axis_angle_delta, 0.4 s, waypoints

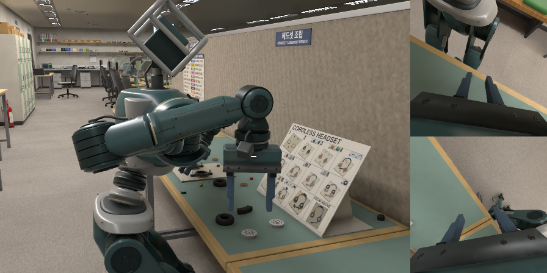R 118 -500 226, -1 0 -100, -94 35 1, 66. L 169 212 83, -60 -19 -78, -30 95 0, 31. Base. Camera -191 -1155 517, 30 93 -21, 95 -31 0

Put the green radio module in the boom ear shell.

right position: 0.0 0.0 0.0
left position: -1.3 -2.5 -3.0; rotation: -0.03 0.23 -0.97 25.1
base: 0.0 0.0 0.0
